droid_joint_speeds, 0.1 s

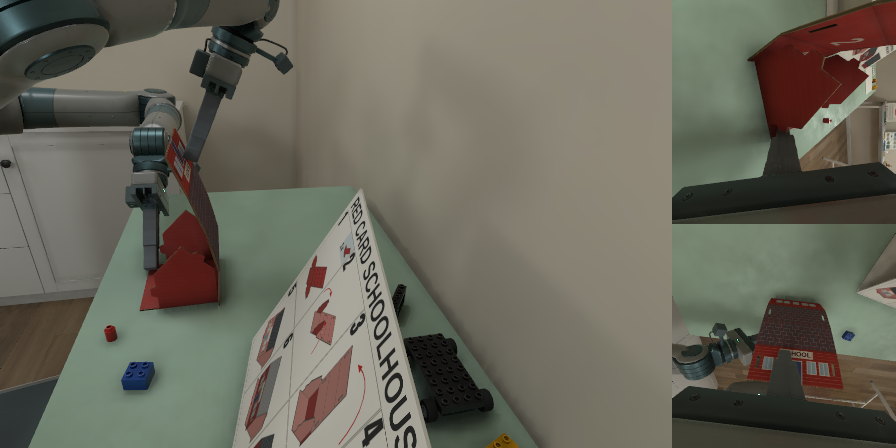R joints 130 37 -115 91 -38 103 -118, 507 -227 1095, -40 8 -91, -22 -98 1, 0. L joints 85 18 -91 119 -95 45 -91, 413 -179 867, -15 -70 -70, -15 -68 72, 0. Torso joints 576. Camera 425 -926 1317, 41 79 -46, 90 -43 5

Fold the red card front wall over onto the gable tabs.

[0.12, 0.22, 0.00, 0.85, 0.06, -0.44, 0.43, 1.00, 0.00, 0.00, 0.00, 0.00, 0.01, 0.00, 0.00, 1.00, -0.001]
